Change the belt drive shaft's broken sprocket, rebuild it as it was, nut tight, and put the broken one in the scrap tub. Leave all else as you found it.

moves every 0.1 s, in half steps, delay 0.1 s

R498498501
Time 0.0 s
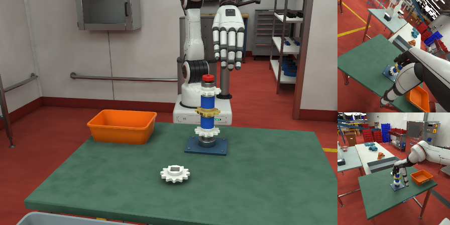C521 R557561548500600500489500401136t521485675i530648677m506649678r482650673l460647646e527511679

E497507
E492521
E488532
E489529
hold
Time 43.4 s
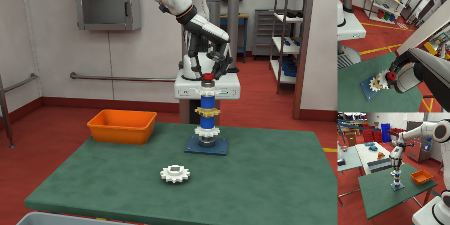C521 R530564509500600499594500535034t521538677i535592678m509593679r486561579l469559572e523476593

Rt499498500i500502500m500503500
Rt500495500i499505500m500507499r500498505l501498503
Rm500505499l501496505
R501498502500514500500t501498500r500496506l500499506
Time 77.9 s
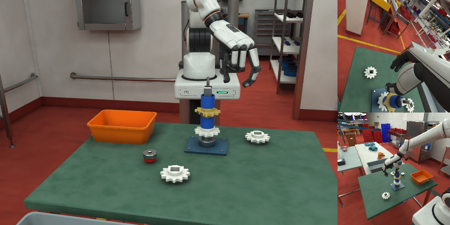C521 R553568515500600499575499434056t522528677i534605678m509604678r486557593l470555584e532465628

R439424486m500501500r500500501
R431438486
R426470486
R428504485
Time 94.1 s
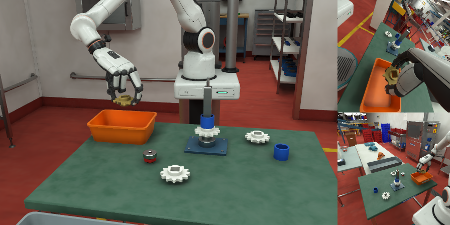C521 R456593540501600500589499454073t522520677i533613678m509614678r485561580l469560572e494480605

R503504501
hold
hold
hold
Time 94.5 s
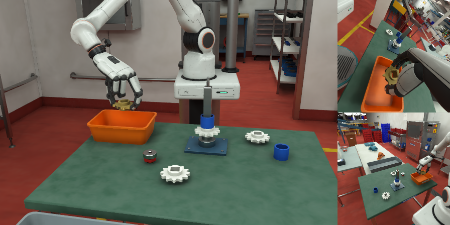C521 R455598540500600500589500454073t522520677i533613678m509614678r485561580l469560572e493480604

hold
R503520501500498500500
R503546503
R503572501500498500500
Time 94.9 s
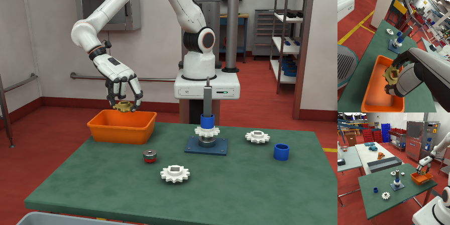C521 R455601540500600500589500455073t522520677i533613678m509614678r485561580l469560572e492481604

R503586501
R503580501
R503560501
R503538501
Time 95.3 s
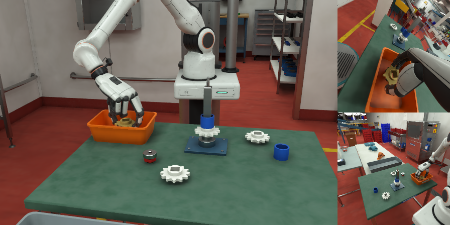C521 R455618540500600501590500456073t522520677i533613678m509614678r485561580l469560572e486487598

R503524503t501520497i500490499m499490498
R501510504t500507500i500497500m500497500
Rt500499500i500501500m500501500
Rt500499500i500501500m500501500
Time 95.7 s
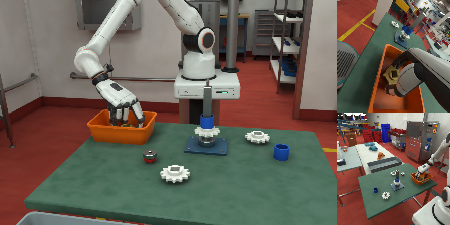C521 R455622540500600500590500456074t521519677i534614678m509615678r485561580l469560572e484490597

Rt500498500i500502500m500502500
Rt500498500i500502500m500502500
Rt500494500i500506500m500505500r500499502l500499502
Rm500506500r501496505
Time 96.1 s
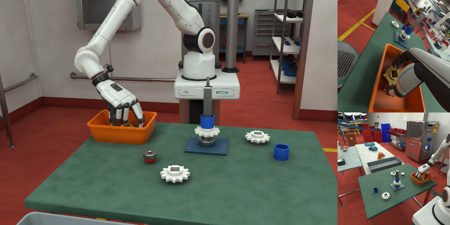C521 R455623540500600500590500456079t521516677i534617678m509617678r485561580l469559572e484490597

Ri500503500m500503500r500497509l501497507
Rr500499506l501499504
Rr500500504l501498507
Rr500500503l501499506
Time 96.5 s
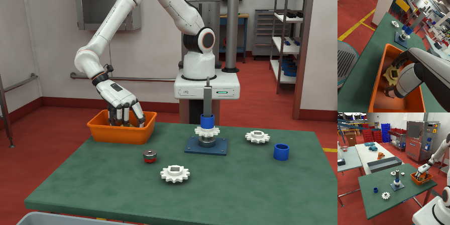C521 R455623540500600500590500456088t521512677i534621678m509621678r486557588l469557578e484490597

Rr500499504
Rr500500503
Rr500500503l501500501
R502494499
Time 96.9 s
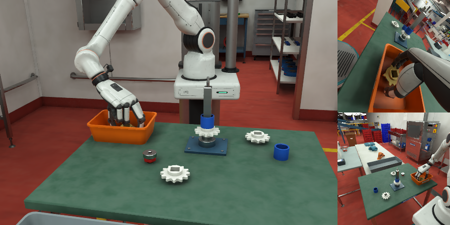C521 R455623540500600500590500456088t521512677i534621678m509621678r486557592l470556584e484490597

R502476499
R501454502
R501426504
R503408501t500498500i500502500m500502500
